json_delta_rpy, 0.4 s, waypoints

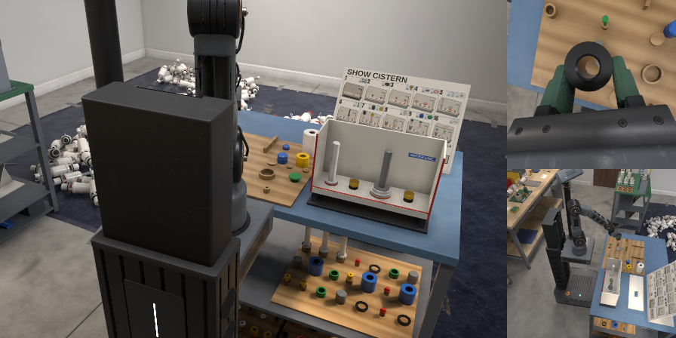R 400 130 213, 58 22 -78, 35 -94 0, 47. Base. Camera -730 -365 701, 83 29 -48, 35 -94 3

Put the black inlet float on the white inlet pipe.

{"arm": {"position": {"x": 14.2, "y": -153.3, "z": 46.8}, "rotation": {"roll": 0.4, "pitch": -0.2, "yaw": 13.4}, "grip": 0.41}}
